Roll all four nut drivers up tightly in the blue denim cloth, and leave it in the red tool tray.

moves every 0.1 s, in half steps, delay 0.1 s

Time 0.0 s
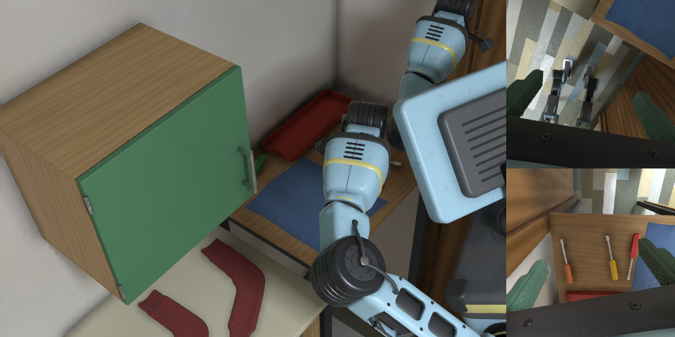C543 R596743573499600500455499411110e563724513 L534749483500600500546500589110e517709409

hold
R500496500 L500496500e497504503
R502484499e503480497 L500484500e491510509
R502470499e506464493 L500470500e490506511
R500458500501500502500e508456494 L501458497501500502500e494494511
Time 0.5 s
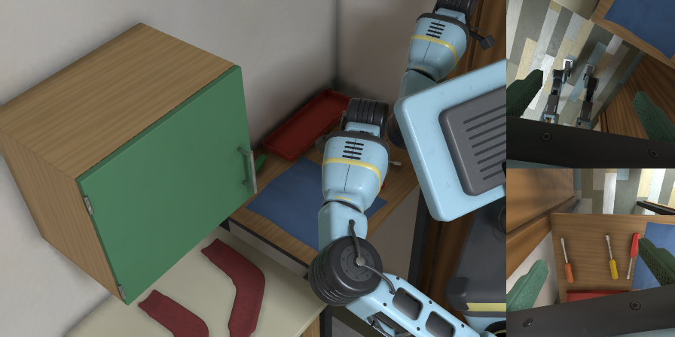C543 R596740573499600500455499411110e563723513 L534746483500600500546500589110e516710410

R502448499e510454498 L501448497e499488512
R502448499e510454498 L502448499e503480512
R502454499e507458497 L503456501e504476509
R500458500501500502500e508458494 L500460500e504472505
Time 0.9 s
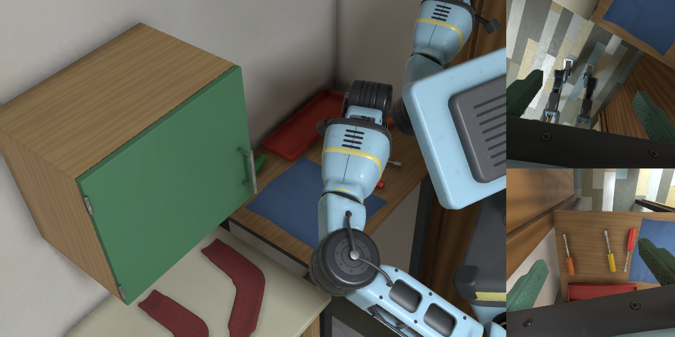C543 R596729573498600500455499411110e565712512 L534735482499600501546500589110e516707412

R500460500e508456494 L499458498e505470502
R502456499e510456493 L502456499501500502500e508468503
R502454499e513454494 L502454499e511466504
R500454500e515454493 L502454499e512466501
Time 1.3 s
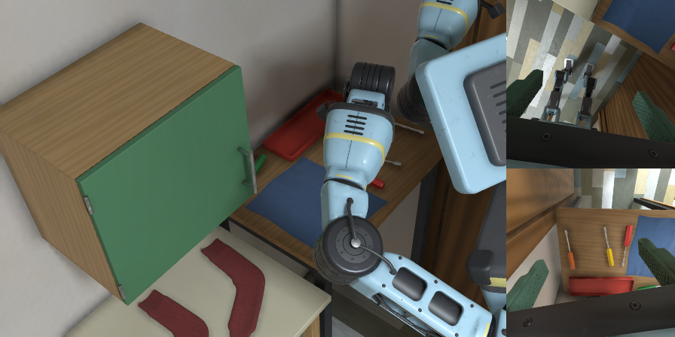C543 R597719573498600500455499411110e567702511 L535725482498600501546500589110e517701413

R500460500e514458492 L500460500e514470502
R500464500e514462492 L498466501e514474502
R498470501e515470493 L498472501499500498500e514482502
R496480502499500498500e516474491 L498480501e516486502
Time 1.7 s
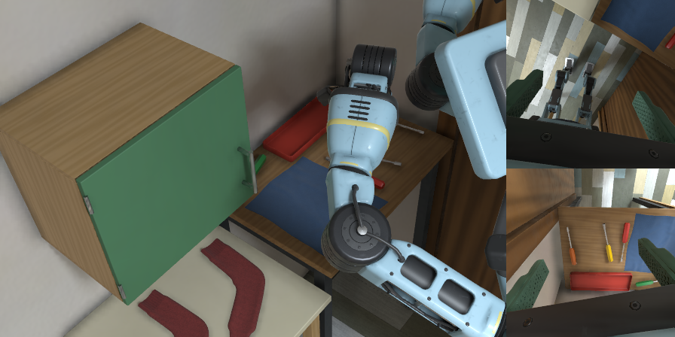C543 R597710573498600500455499411110e570693509 L535716482499600501546500589110e520694414

R495490502499500498500e513480490 L496492502499500498500e514494502
R494506501 L496508502498500496500e504508505
R496508502499500498500 Le498510505
L498498501
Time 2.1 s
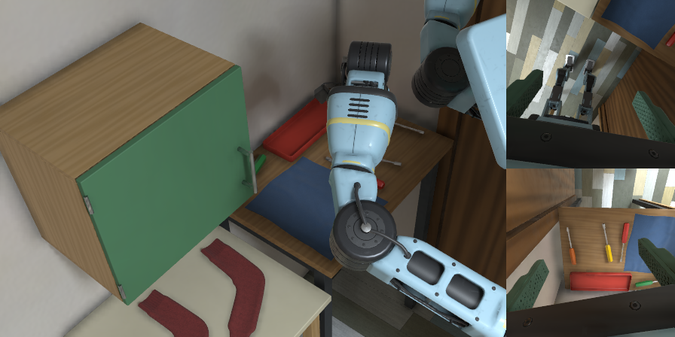C543 R595710573499600500455499411110e573689508 L534716483501600500546500589110e523693414

hold
hold
B500500502
B499499508
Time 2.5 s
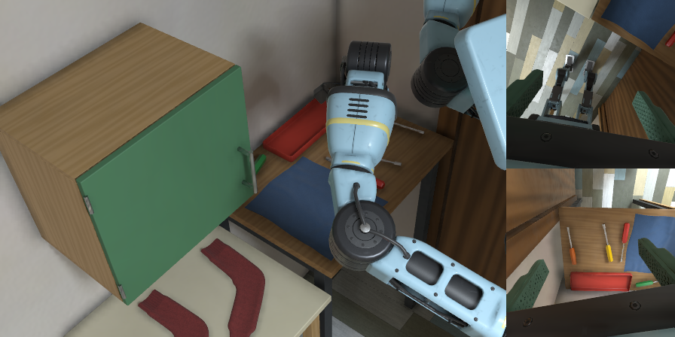C543 R596709573499600500455499411110e572690508 L534715483501600500546500589110e522693414

B497498519
B495497530
B493496541
B492495550
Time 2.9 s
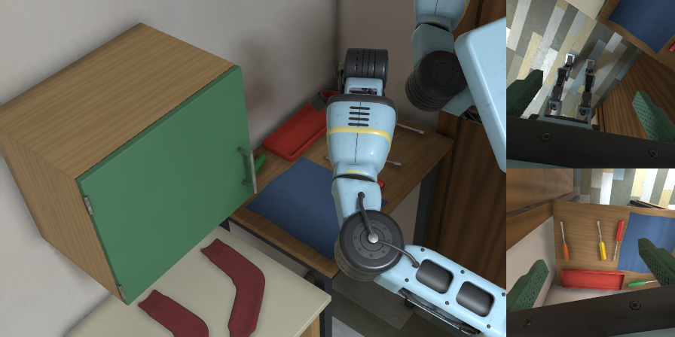C543 R587709571499600500461499408110e570690505 L532715477501600500540500592110e525693409

B491495558
B490494565
B489493571
B488492575
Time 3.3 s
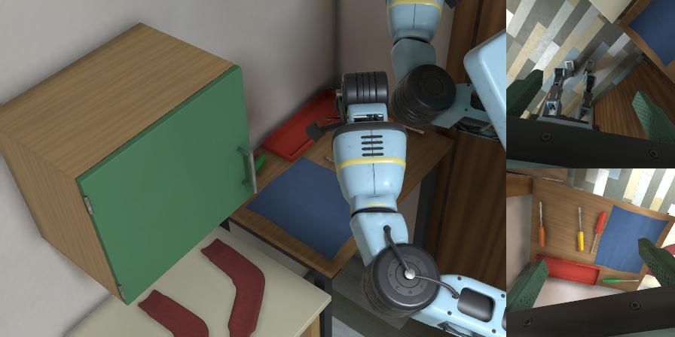C543 R566709562500600500479500402110e561690495 L529715459501600500522500598110e534693392

B488492577
B488492577
R500500500 B489493576
B489493574
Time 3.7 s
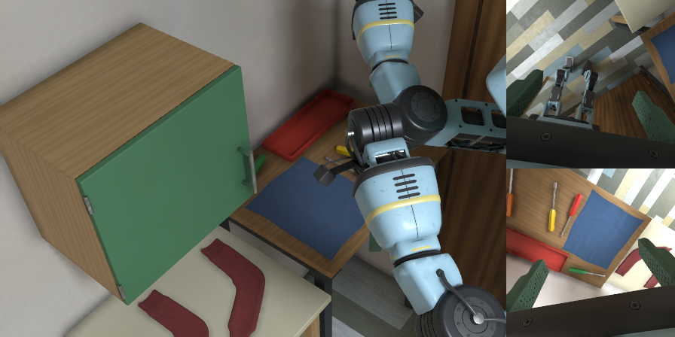C543 R543709545500600499502500400110e554690479 L531715436500600501499499600110e551693372

B489493570
B490494564
B491494556
B493495547
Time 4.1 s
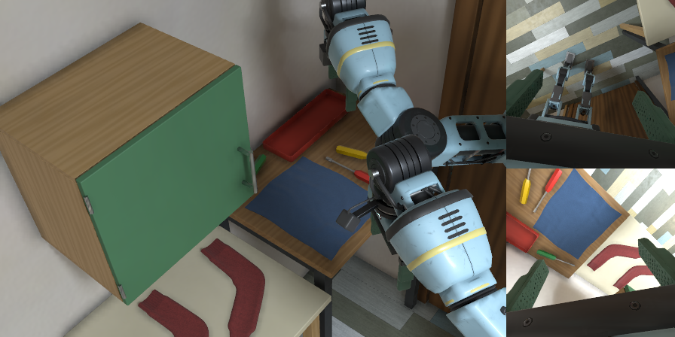C543 R526709526500600499523500403110e550690463 L537715417500600501478499598110e570693358

B494496538
B496498528
B497499517
hold
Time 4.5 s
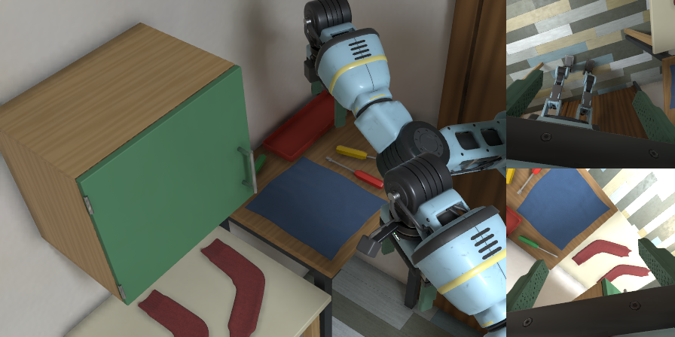C543 R518709515500600499533500406110e549690454 L541715408500600501468499595110e582693352

hold
hold
hold
hold
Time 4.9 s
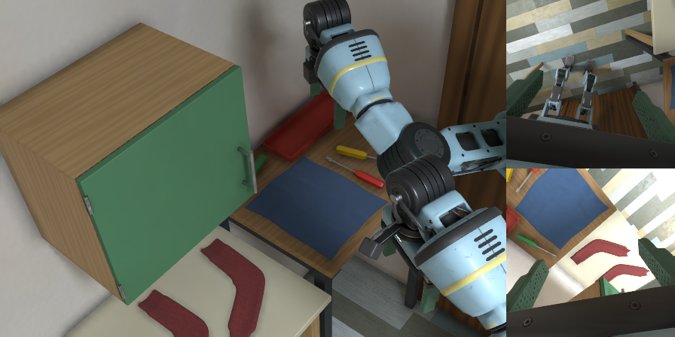C543 R518709515500600499533499406110e549690453 L541715408500600501467500595110e583693352

hold
B502500500
B510497500
B524492500
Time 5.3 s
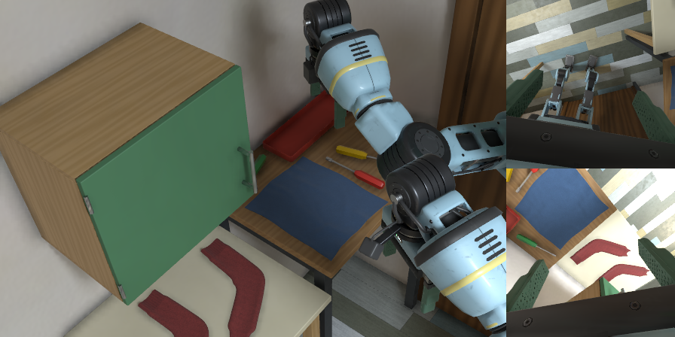C543 R518709514499600499533500406110e549690453 L541715408500600501467500595110e583693352

R491504500 B534489500
B535489500
B525492500
hold
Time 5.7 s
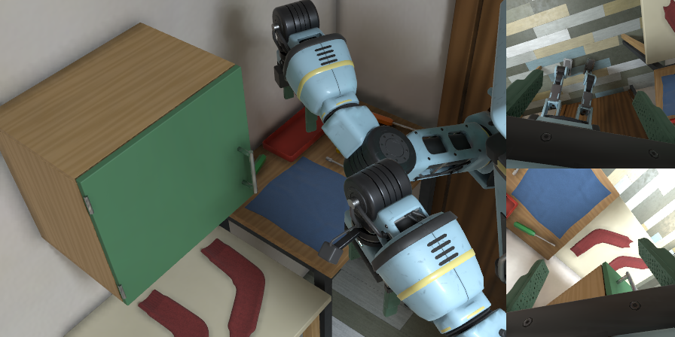C543 R501710514500600499533499406110e536690452 L524716407501600501467500594110e569693351

hold
hold
hold
hold
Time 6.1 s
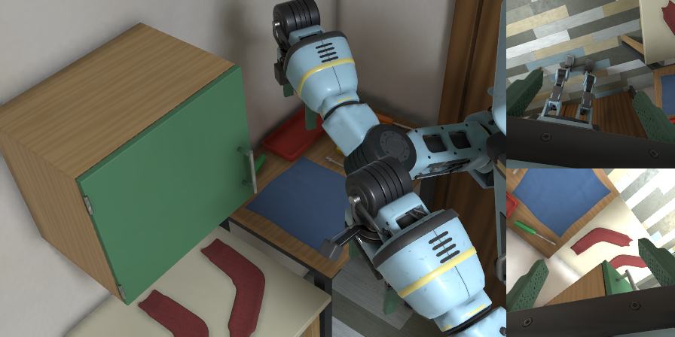C543 R504708514499600499533500406110e534689452 L527714407500600500467499595110e567693351

hold
hold
hold
hold
